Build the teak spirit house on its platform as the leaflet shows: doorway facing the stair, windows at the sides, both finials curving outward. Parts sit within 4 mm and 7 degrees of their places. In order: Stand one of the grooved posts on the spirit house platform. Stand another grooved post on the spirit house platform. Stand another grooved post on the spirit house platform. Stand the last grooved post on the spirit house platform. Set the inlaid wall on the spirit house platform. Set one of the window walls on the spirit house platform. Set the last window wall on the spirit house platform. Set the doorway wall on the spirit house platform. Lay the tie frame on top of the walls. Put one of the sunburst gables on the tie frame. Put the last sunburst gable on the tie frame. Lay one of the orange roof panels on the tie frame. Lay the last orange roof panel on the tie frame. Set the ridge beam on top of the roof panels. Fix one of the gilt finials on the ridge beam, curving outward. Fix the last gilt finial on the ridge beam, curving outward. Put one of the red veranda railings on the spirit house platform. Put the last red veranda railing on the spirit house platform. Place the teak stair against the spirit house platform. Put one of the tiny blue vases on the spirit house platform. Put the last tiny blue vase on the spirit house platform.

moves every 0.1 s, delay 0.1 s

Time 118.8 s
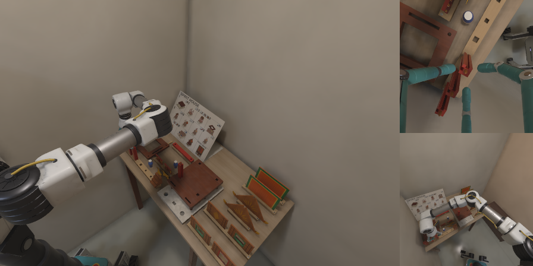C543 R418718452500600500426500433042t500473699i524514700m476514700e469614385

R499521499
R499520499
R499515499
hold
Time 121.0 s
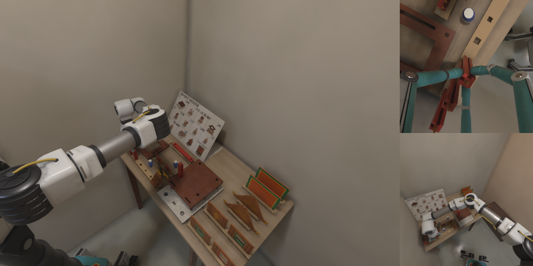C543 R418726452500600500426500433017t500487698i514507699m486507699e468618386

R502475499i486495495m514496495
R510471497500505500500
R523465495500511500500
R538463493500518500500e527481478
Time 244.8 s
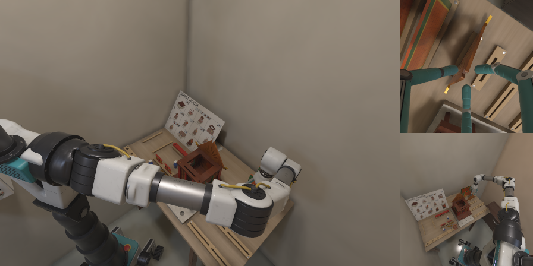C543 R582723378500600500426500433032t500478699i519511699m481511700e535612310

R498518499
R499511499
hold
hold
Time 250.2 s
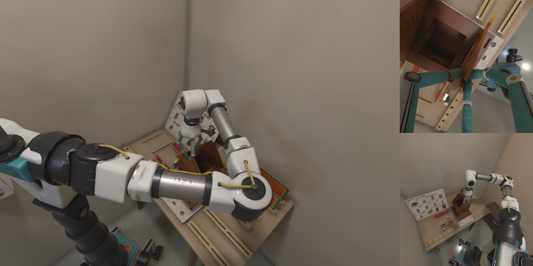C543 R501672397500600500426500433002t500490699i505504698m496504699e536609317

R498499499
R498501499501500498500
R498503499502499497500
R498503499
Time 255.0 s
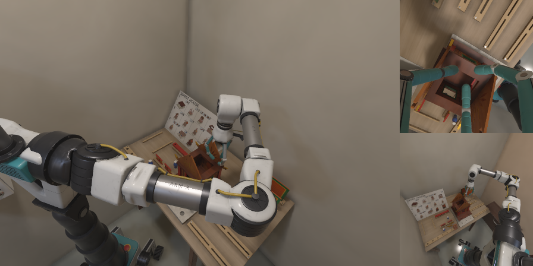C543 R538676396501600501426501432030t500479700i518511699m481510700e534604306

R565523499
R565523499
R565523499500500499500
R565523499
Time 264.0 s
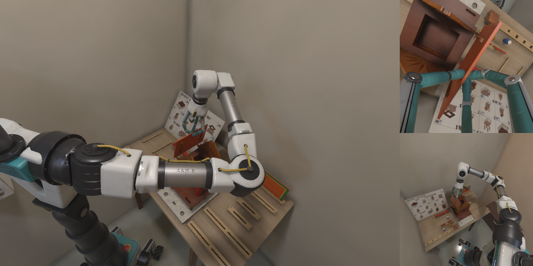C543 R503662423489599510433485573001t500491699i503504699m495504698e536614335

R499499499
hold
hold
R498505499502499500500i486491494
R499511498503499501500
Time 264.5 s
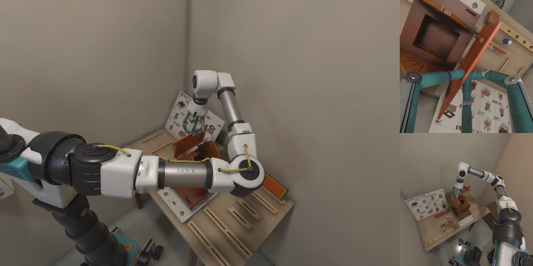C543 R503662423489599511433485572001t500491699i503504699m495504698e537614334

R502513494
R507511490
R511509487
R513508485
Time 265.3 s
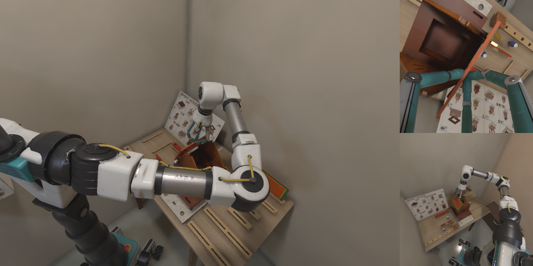C543 R508669417488598513432482571002t500490699i503505699m495504698e536612322

R506506491
R505505493
R503503495m514491494
hold
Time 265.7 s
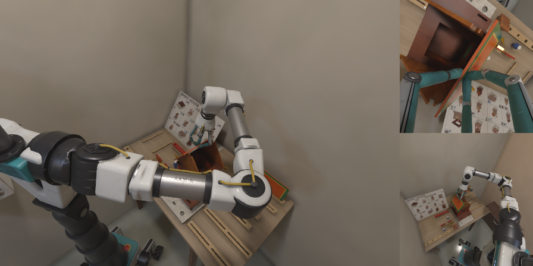C543 R511672414488598513432482571003t500489700i503504699m495504698e536610318

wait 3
Rt500511495i491492495m509494496
Rt500503498i501498499m500499500
Rt500498500i509502501m493503502
Rt500498500i510503502
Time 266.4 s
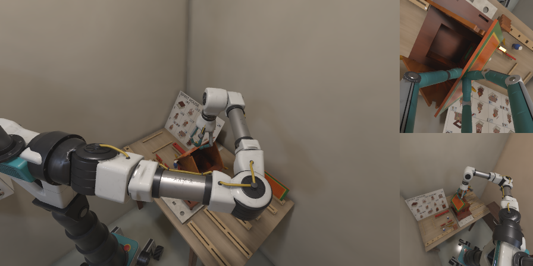C543 R511672414488598513432482571004t500488700i504504698m494504698e536610318

R498498499t500498499i510503501m494503501
Rt500498499
Rt500499500i501501500
R498498499t500501500i499500500
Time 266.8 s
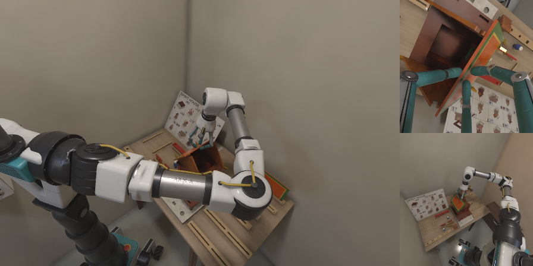C543 R511672414488598513432483572018t500485699i514508700m488508699e536610318

R500494497
R502490495t500501500
R503484494
R503480495
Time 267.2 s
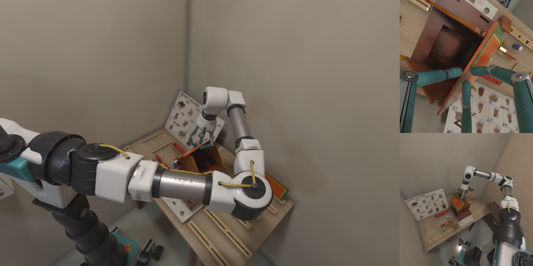C543 R512670413488598513432483572017t500486699i513508700m487508699e536610317

R502479497
R500480498
R499486499
hold
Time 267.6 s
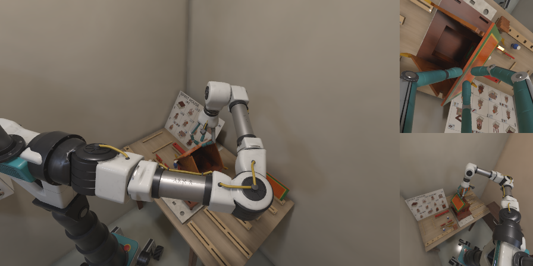C543 R513664412488598513432483572017t500486699i513508700m487508699e536609317

R498496499
hold
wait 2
R506495491
R514494481499500499500
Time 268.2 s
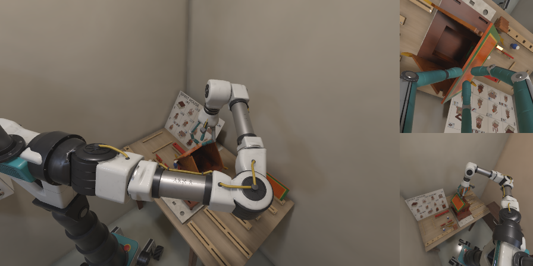C543 R513663412488598513432483571017t500486699i513508700m487508699e536609316

R526499468
R533508458499500498500
R539517452498500498500e487477446
R540522450e483476448
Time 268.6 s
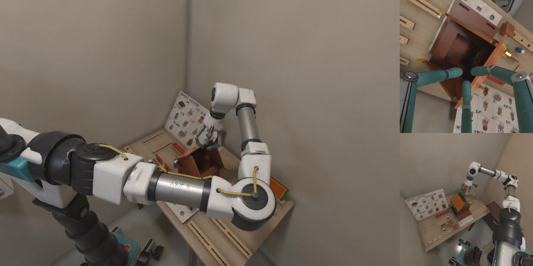C543 R522664401489599512432484572017t500486699i513508700m487508699e533602303

R540525451498500499500e483479454
R540526451498500498500e482480458
R540526451
R540527451499500498500
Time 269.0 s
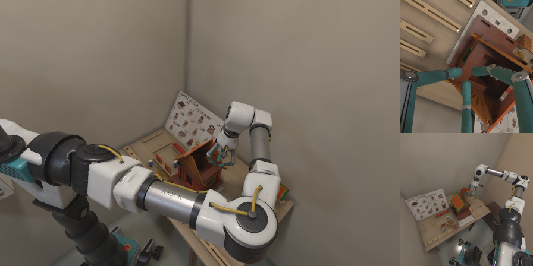C543 R537674382491599509432487572017t500486699i513508700m487508699e526595288

R540527451498500498500
R540526451498500498500
R540527451498500498500e488493481
R540527451498500498500e490498483
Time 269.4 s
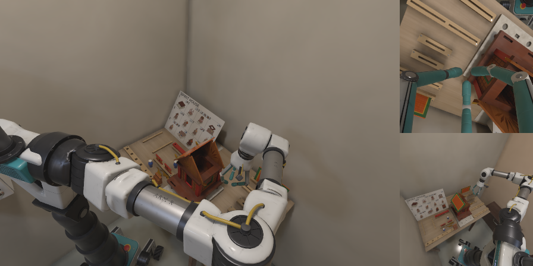C543 R549682368492599507431489572017t500486699i513508700m487508699e521590280

R539527451498500498500
R538525454499500497500
R532521460
R524516469499500498500
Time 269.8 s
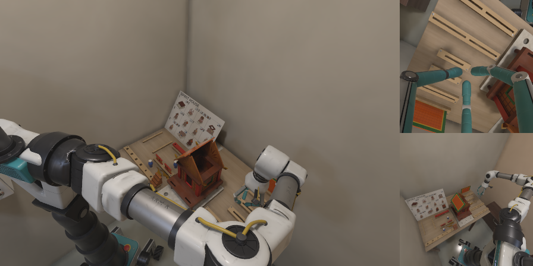C543 R562691351494600506431491572017t500486699i513508700m487508699e518590276

R514509481
hold
hold
hold
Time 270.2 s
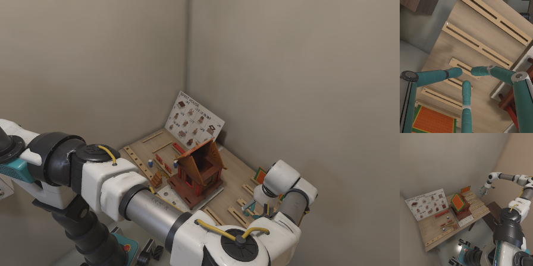C543 R567695345495600505431493572017t500486699i513508700m487508699e518589275

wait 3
R499499501
hold
hold
R498499501
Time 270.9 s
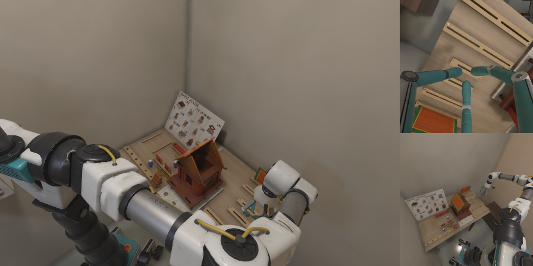C543 R567695345495600505431493572017t500486699i513508700m487508699e518589275

hold
hold
B500499504
B501496514
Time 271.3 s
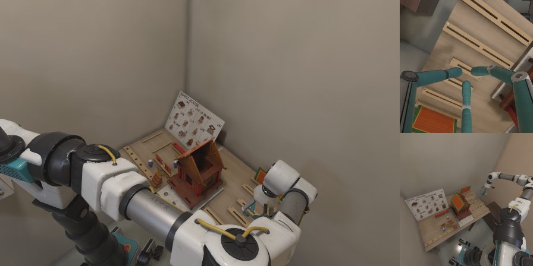C543 R567695346495600505431493572017t500486699i513508700m487508699e518589276

B502493529
B503489543
B504486555
B506483564
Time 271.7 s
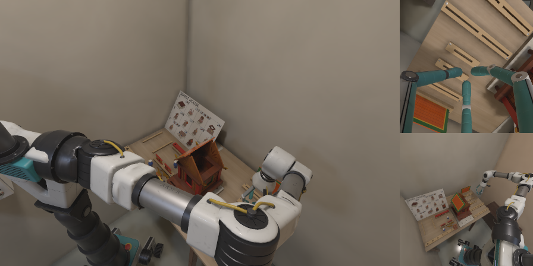C543 R569695366494600505423493563017t500486699i513508700m487508699e530590292

B506482570
B506482573
B506483571
B506484565
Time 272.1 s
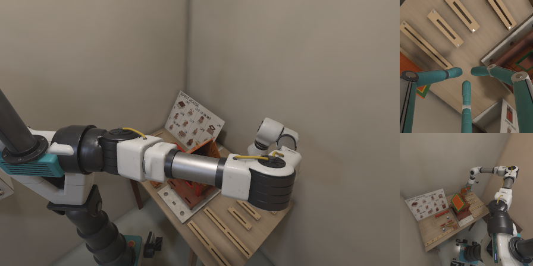C543 R568695404493600503411493545017t500486699i513508700m487508699e545590323

B505486557
B504489545
B503493531
B501496515
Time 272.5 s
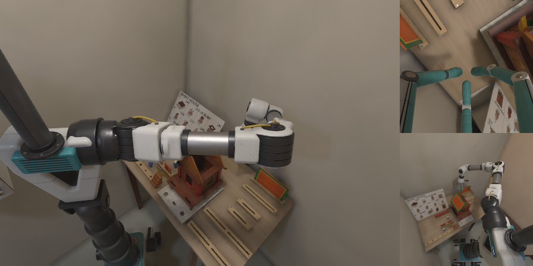C543 R562695429493600502406493533017t500486699i513508700m487508699e550589344

hold
hold
hold
hold
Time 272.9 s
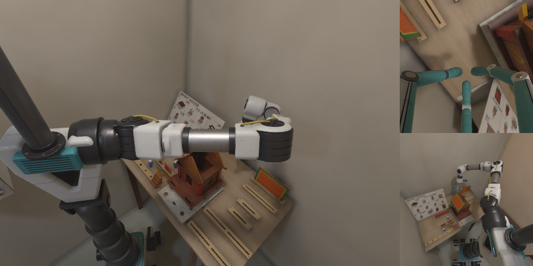C543 R561695430493600502405493532017t500486699i513508700m487508699e551589345

hold
hold
hold
hold
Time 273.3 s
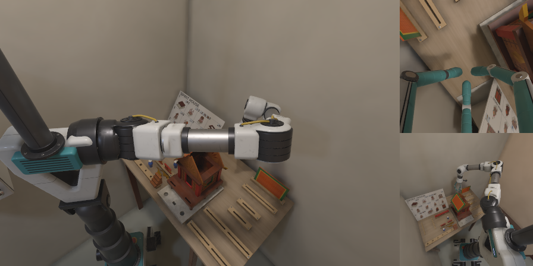C543 R562695430493600502406493532017t500486699i513508700m487508699e551589345

R507495496501495498500t500498500i501500500m499500500
R518492492502489497500t500493500i505503500m494503500
R533496486504480494500
R544505481505473493500
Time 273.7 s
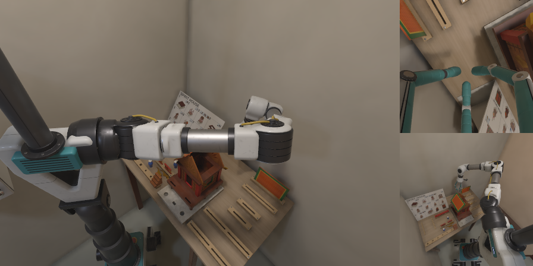C543 R567694428496600504402495522027t500480699i517510700m483510699e550589343

R551513478505469491500
R553518477505468490500e500512486
R553521477504468489500e500515486
R553523477504468488500e501520488
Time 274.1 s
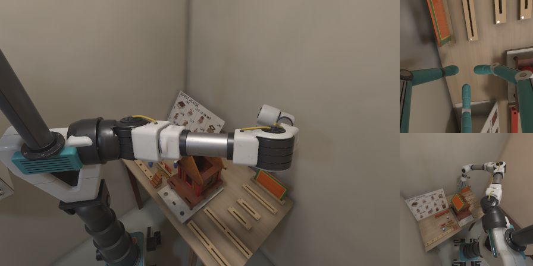C543 R585699420504600509401505486030t500479699i518511700m482511699e550591337

R552524478503468487500
R552524478502468487500
R551525479501469487500
R548525480501471488500
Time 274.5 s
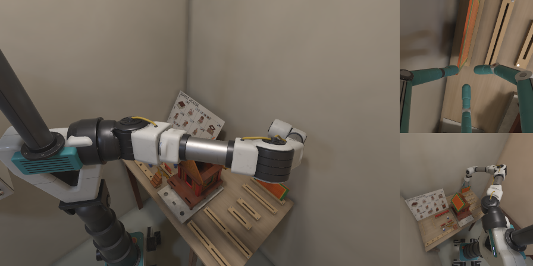C543 R603708413513598514414518452030t500479699i518511700m482511699e550596333

R536524484500478490500
R523521489500485493500
R510514495
hold
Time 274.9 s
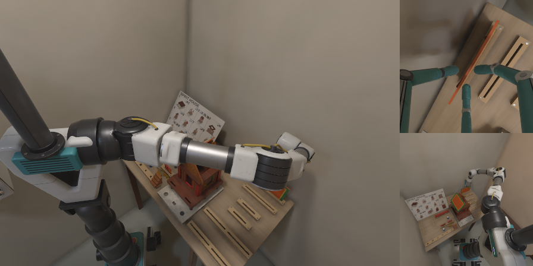C543 R614716408518597518428525435030t500479699i518511700m482511699e550602333

hold
R498499500500500499500
hold
hold
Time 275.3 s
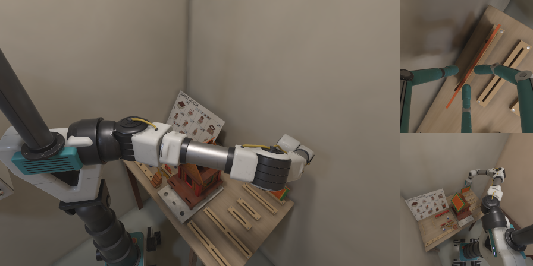C543 R614716408519597518429526435030t500479699i518511700m482511699e550602333

hold
R498505498
R498513496e502516505
R498519496
R499519498
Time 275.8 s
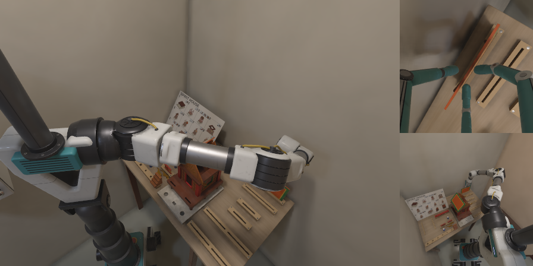C543 R614720407519597518429526435030t500479699i518511700m482511699e550604333

R498513500
R498506500
hold
hold
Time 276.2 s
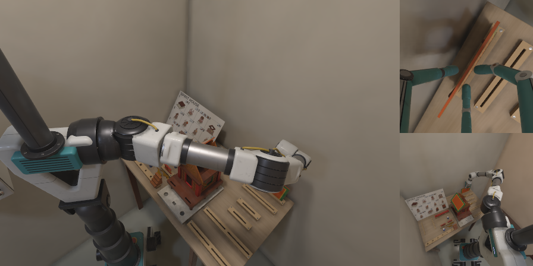C543 R614724407519597518429526435030t500479699i518511700m482511699e550606334

hold
Rt500505500i495497500m504498500
hold
Rt500505500m504498500
Rt500505500i495497500m504498500
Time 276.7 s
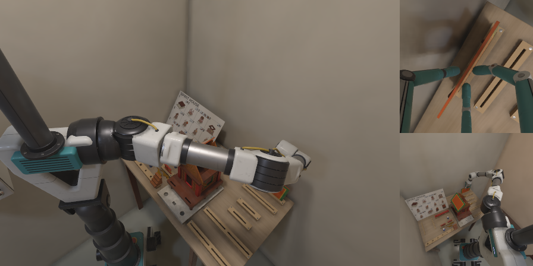C543 R614724407519597518429526435021t500483699i514508700m485509699e550606334

Rt500505500i495497500m504498500
Rt500505500i495497500m504498500
Rt500505500i495497500m504497500
Rt500505500i495497500m504497500
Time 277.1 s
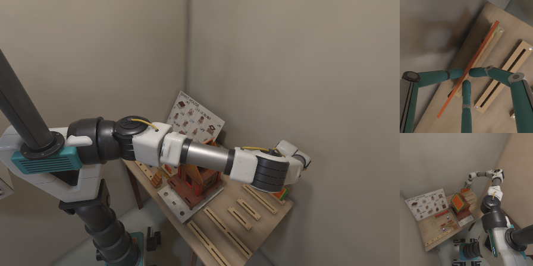C543 R614724407519597518429526435010t500489700i509505700m489507699e550606334

Rt500499500i495497500m504497500
Ri494496499m504497500
Rt500499499m505497500
Ri497497499m505497500
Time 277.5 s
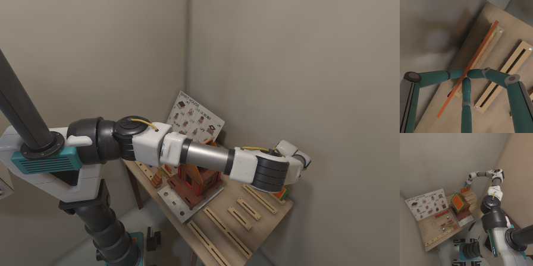C543 R614724407519597518429526435005t500487700i504503700m494503700e550606334

Rt500505499i495496498m505498498
Rt500511497i488493495m510494495
Rt500516494i482489491m516491491
Ri481488490m517490491
R498494500t500515494
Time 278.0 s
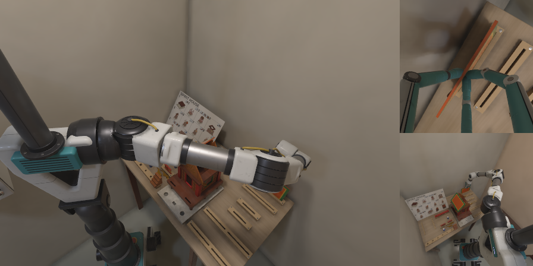C543 R614724407519597518429526435002t500489699i504503700m495503699e550606334

R498487500
R497477500500499500500
R494468499499498499500
R487459498498494499500
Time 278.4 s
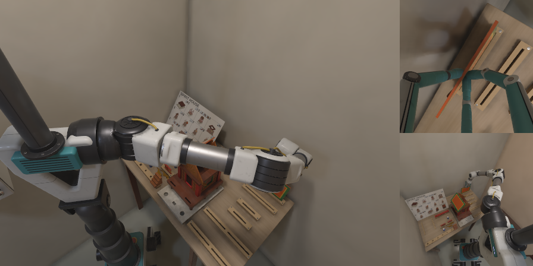C543 R614718407519597517430526434000t500490699i503503700m495503699e550603332

R478450498496490499500e494477485
R471443496495487499500e492476481
R466440496494484499500
R464439495494483498500
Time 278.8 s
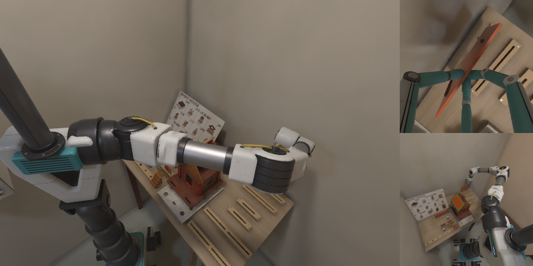C543 R606701406518597515439523424000t500490698i503503700m495503699e547593325

R463440495493482498500
R462441495493481499500
R461441495493481500500e490478489
R461442495493481500500e489479488
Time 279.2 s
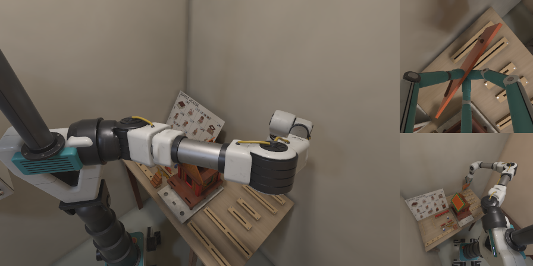C543 R594681404517598511457518411000t500490698i503503700m495503699e542582319

R460443495493480500500e489480490
R457445494492479500500e489479492
R453448495492477500500e489480493
R449453494491475500500e490482494
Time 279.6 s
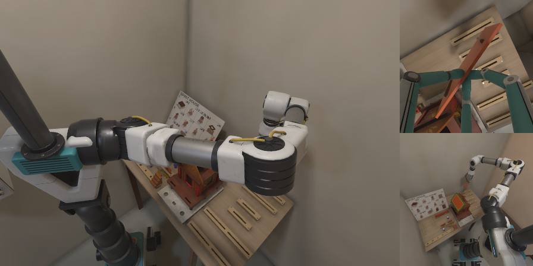C543 R580663403515599507480510403000t500490698i503503700m495503699e537574315

R444460493490472500500e491485496
R440471492489469501500
R436482491489467502500e500502498
R434494491489467503500e506513500
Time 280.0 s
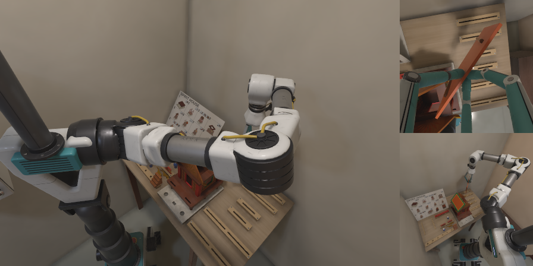C543 R560653400514599500514499401000t500490698i503503700m495503699e533570312

R433505491489467503500e510517504
R434513491489467504500e510511510
R435517492490467504500e510507514
R443519493491471504500e510505516
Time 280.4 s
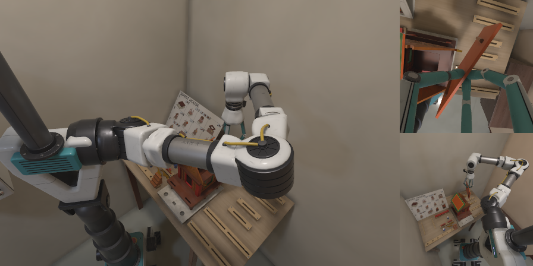C543 R539656397511599493550488414000t500490698i503503700m495503699e536573314

R457519495493478504500
R473516497496487503500
R486509498498494502500
hold
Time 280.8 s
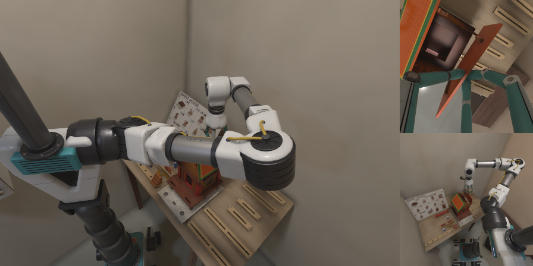C543 R527662396510599489567486427000t500490698i503503700m495503699e538574318

hold
R498499500
hold
hold
hold
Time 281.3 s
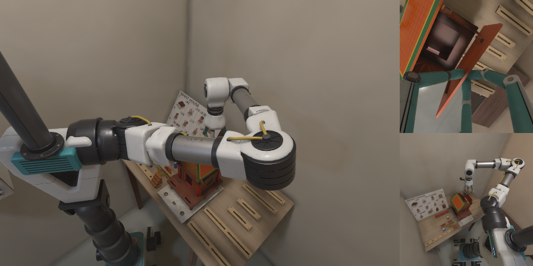C543 R527662396509599489567486427000t500490698i503503700m495503699e538574318

R499500501498498499500
R500501501497497498500
R500504501497496498500
R500506501498497498500
